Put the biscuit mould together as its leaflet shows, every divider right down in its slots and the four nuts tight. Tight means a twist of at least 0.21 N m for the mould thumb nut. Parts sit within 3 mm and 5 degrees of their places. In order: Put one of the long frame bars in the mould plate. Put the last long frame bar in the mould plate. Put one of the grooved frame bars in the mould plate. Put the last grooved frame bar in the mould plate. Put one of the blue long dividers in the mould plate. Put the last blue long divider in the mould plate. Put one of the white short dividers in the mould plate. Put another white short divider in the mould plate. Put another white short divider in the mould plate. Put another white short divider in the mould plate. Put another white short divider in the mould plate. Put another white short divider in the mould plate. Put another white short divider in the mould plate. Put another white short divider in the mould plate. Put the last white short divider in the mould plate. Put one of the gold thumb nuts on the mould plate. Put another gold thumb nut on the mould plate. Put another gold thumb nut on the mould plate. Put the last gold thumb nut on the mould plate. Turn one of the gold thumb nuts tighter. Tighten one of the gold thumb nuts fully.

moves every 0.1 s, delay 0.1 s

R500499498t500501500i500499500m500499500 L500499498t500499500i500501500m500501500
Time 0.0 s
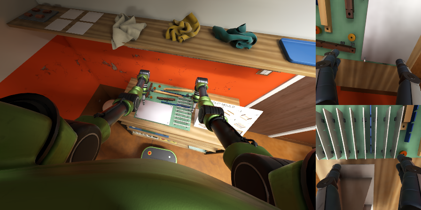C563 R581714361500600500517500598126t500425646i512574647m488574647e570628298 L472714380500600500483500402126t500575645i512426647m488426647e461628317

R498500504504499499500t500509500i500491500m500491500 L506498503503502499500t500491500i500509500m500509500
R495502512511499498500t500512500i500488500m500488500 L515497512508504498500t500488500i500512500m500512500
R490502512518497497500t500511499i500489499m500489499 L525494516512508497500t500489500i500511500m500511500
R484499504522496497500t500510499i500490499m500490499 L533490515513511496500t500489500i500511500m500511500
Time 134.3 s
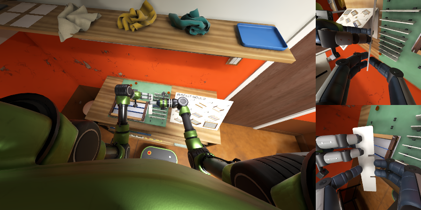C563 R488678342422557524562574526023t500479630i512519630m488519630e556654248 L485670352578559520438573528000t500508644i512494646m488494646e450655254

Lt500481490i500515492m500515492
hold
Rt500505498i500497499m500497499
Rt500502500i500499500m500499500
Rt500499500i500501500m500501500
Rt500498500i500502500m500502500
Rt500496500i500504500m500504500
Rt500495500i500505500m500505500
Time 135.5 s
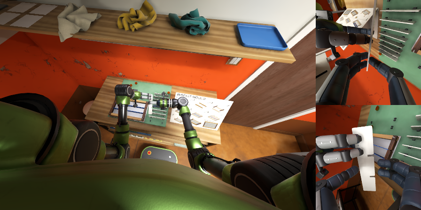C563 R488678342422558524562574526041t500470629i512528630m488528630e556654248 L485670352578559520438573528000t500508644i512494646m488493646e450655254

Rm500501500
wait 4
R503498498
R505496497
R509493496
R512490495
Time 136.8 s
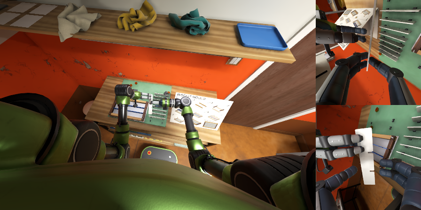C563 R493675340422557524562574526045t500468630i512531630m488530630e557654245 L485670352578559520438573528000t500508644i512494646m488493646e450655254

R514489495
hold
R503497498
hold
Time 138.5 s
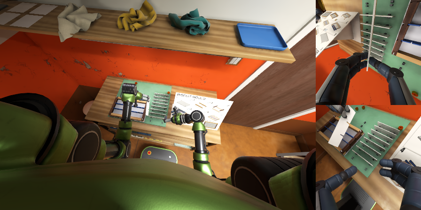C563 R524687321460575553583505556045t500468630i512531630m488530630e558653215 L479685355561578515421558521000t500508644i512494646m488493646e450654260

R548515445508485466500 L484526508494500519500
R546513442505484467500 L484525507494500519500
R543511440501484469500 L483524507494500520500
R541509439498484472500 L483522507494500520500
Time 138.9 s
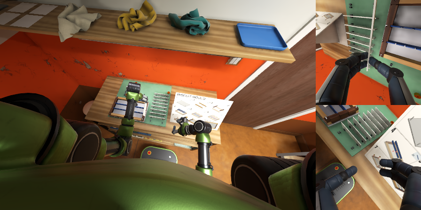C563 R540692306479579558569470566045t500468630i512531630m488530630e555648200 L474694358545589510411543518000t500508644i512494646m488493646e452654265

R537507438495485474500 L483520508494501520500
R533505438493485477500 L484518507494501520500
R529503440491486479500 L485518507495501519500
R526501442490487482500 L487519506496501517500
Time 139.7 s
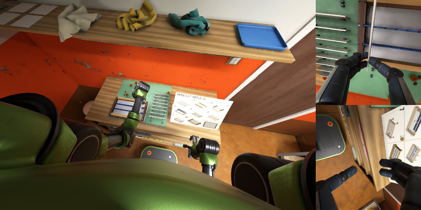C563 R560695270502590544527457586045t500468630i512531630m488530630e547634176 L465707362510599499402510516000t500508644i512494646m488493646e455652276

R509498473494495494500 L499512499
R506499484496497496500
hold
R501500496
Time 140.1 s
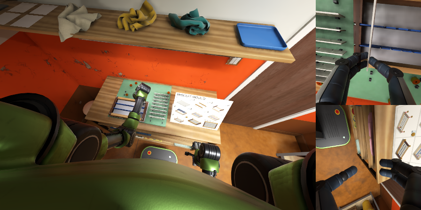C563 R563695261506592538518461590045t500468630i512531630m488530630e545630172 L464712362509600499402509517000t500508644i512494646m488493646e456652276

hold
hold
hold
hold
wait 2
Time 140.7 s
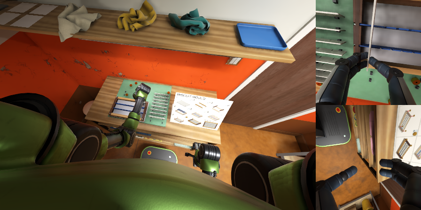C563 R564695260507593537517462591045t500468630i512531630m488530630e546630171 L464712362509600499402509517000t500508644i512494646m488493646e456652276

R499500499
hold
hold
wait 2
L500501499500501498500
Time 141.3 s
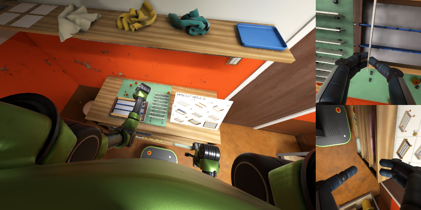C563 R564695260507593537517462591045t500468630i512531630m488530630e546629171 L464712362509600499402509517000t500508644i512494646m488493646e455652276

L500502499499501496500
L499504498
L499506499
L500507499
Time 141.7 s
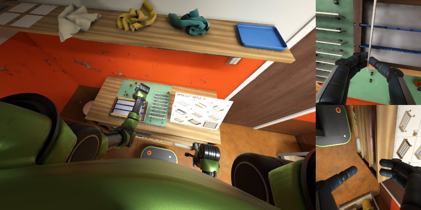C563 R564695260507593537517462591045t500468630i512531630m488530630e546629171 L464713362512599498402512517000t500508644i512494646m488493646e455652276

L500507499
L500507499
L500507499t500483491i500516492m500517491
L500507499
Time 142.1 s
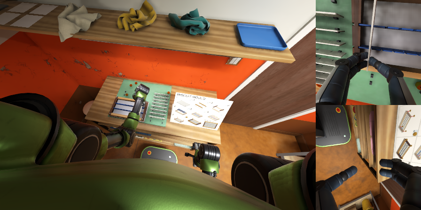C563 R564695260507593537517462591045t500468630i512531630m488530630e546629171 L464715362512599498402512517000t500508644i512494646m488493646e455652276

L500507499
L500507499
L500507499
L500507499
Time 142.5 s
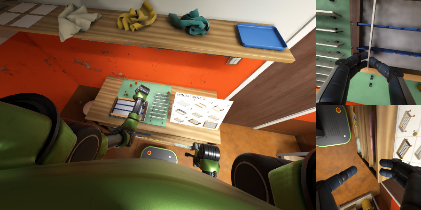C563 R564695260507593537517462591045t500468630i512531630m488530630e546629171 L464718362512599498402512517000t500508644i512494646m488494646e455652276

L500507500
hold
hold
hold
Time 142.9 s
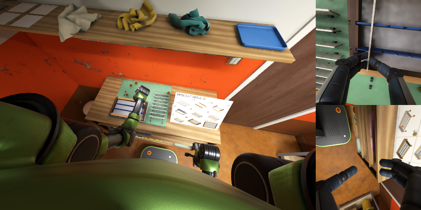C563 R564695260507593537517462591045t500468630i512531630m488530630e546629171 L464720362512599498402512517000t500508644i512494646m488494646e455652277

hold
Lt500491496i500508496m500509496
Lt500501500i500501500m500501500
Lt500501500i500499500m500499500
Lt500502500i500497500m500497500
hold
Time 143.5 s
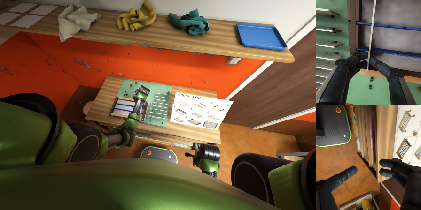C563 R564695260507593537517462591045t500468630i512531630m488530630e546629171 L464720362512599498402512517001t500510645i512492646m488492646e455652277

hold
L500496499t500501500
L500490499i500499500m500499500
L500482499i500498500m500498500
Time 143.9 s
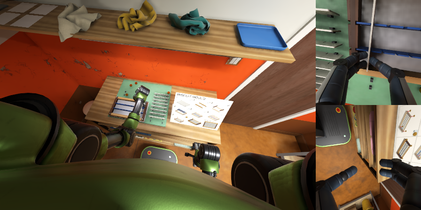C563 R564695260507593537517462591045t500468630i512531630m488530630e546629171 L464720362512599498402512517004t500511645i512490646m488490646e455652276

L500475499t500501500
L506475494501508500500
L516482486501520501500t500501501
L528490476501536502500t500501501
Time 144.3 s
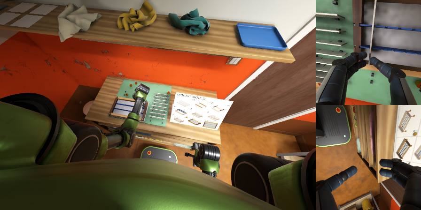C563 R564695260507593537517462591045t500468630i512531630m488530630e546629171 L464714362512599498402512518006t500512645i512489646m488489646e455652276

L538494468501548504500
L544496462502555504500
L547496460503559504500
L547497459504560503500
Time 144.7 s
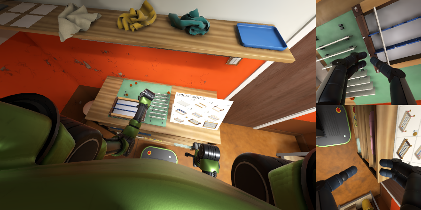C563 R564695260507593537517462591045t500468630i512531630m488530630e546629171 L476711352506600495423508564008t500513646i512488646m488488646e454654265

L548497459504561502500
L547499459505561501500
L547502459505560500500
L540508465504551500500
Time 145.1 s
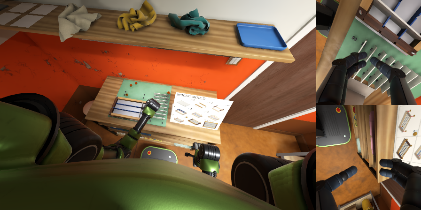C563 R564695260507593537517462591045t500468630i512531630m488530630e546630171 L491711340500600497477503597008t500513646i512488646m488488646e450655253

L529516475503537499500
L517518485502522499500
hold
L503507497500504499500
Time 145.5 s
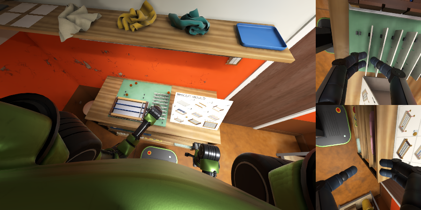C563 R564695260507593537517462591045t500468630i512531630m488530630e546630171 L500715333499600500516500599008t500513646i512488646m488488646e445654247

hold
hold
hold
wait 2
L499500501
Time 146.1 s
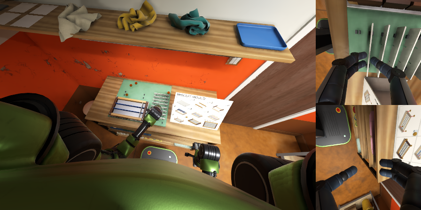C563 R564695260507593537517462591045t500468630i512531630m488530630e546629171 L500716332500600500518500598008t500513646i512488646m488488646e444654246

hold
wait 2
L499506501
L498512501
L498516501
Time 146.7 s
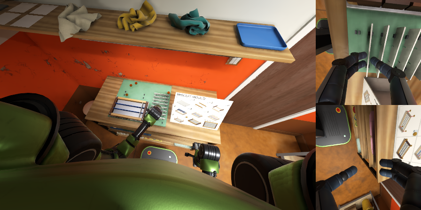C563 R564695260507593537517462591045t500468630i512531630m488530630e546629171 L500716332500600500518500598008t500513646i512488646m488488646e445654246

L499516501
L500512500
L500507500
hold
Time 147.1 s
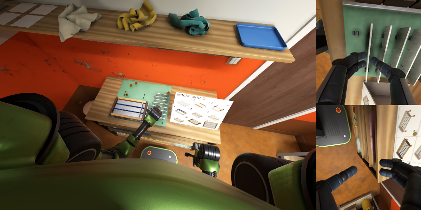C563 R564695260507593537517462591045t500468630i512531630m488530630e546629171 L499721333500600500518500598008t500513646i512488646m488488646e445654247

hold
hold
Lt500496500i500503501m500503501
Lt500495500i500504501m500504501
Lt500495500i500505500m500505500
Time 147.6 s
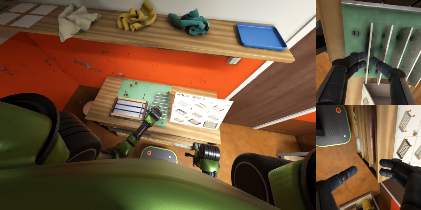C563 R564695260507593537517462591045t500468630i512531630m488530630e546629171 L500722333500600500518500598006t500512646i512489646m488489646e445654247

Lt500495500i500506500m500506500
Lt500496498i500503498m500503498
Lt500492496i500506497m500506497
L500499500t500489494i500508496m500508496
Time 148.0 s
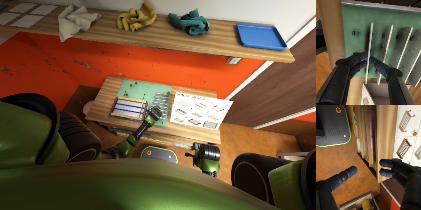C563 R564695260507593537517462591045t500468630i512531630m488530630e546629171 L500721333500600500518500598000t500509646i512492648m488492648e445654247

L500491500t500490495i500508496m500508496
L499479500t500490495i500509496m500509496
L496464501500498500500
L490454503499493500500
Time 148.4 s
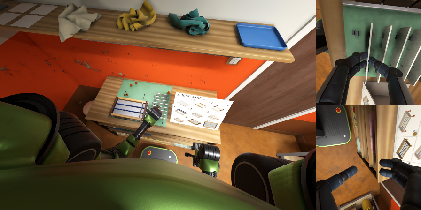C563 R564695260507593537517462591045t500468630i512531630m488530630e546630171 L500719333500600500518500598000t500507645i512492647m488492647e445654247

L473459509499481500500
L455470515498469500500
L438484521497458500500
L430493524497453500500
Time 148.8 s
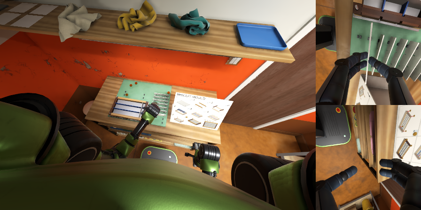C563 R563695260507593537517462591045t500468630i512531630m488530630e546629171 L493707335500600499504501600000t500507645i512492647m488492647e445654246

L426497526497450500500
L424500526498449500500
L424500526498448499500
R500500500 L424501526498448499500
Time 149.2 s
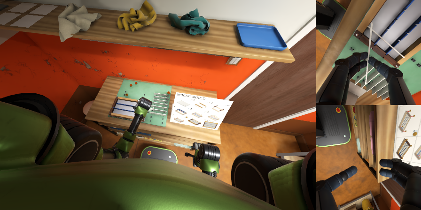C563 R564695260507593537517462591045t500468630i512531630m488530630e546629171 L472706342503600496455504589000t500507645i512492647m488492647e448655248

L424500526498448499500
L425501525498449499500
L431504523499453499500
L440509520499460499500
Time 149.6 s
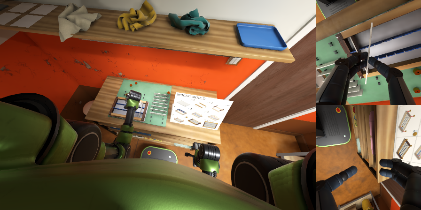C563 R564695260507593537517462591045t500468630i512531630m488530630e546630171 L449706350507600497416508553000t500507645i512492647m488492647e450655257

L458516514499472500500
L475520508
L489516503500493501500
L496510500500497501500
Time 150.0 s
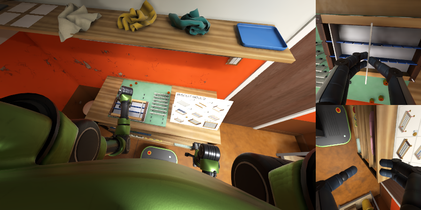C563 R564695260507593537517462591045t500468630i512531630m488530630e546630171 L435709355509600498403510522000t500507645i512492647m488492647e449654266

hold
hold
hold
hold
